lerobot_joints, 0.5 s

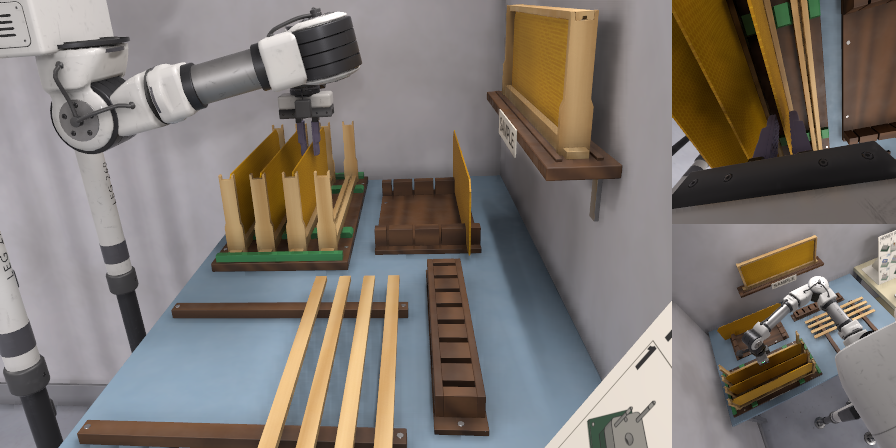R joints 2 101 -88 113 101 -88 22, 494 370 163, 0 -1 -100, 100 0 0, 16. Torso joints 646. Base. Camera 714 -818 458, -14 92 -36, 99 12 -7
{"j1.pos": 1.8, "j2.pos": 101.0, "j3.pos": -88.1, "j4.pos": 113.5, "j5.pos": 101.0, "j6.pos": -87.6, "j7.pos": 21.8, "grip.pos": 15, "t1.pos": 646.2, "forward.pos": 0.0, "left.pos": 0.0, "turn_left.pos": 0.0}

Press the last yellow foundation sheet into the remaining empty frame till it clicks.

{"j1.pos": 1.8, "j2.pos": 102.2, "j3.pos": -85.8, "j4.pos": 112.7, "j5.pos": 103.1, "j6.pos": -89.6, "j7.pos": 21.4, "grip.pos": 19, "t1.pos": 646.8, "forward.pos": -0.1, "left.pos": 0.0, "turn_left.pos": 0.0}
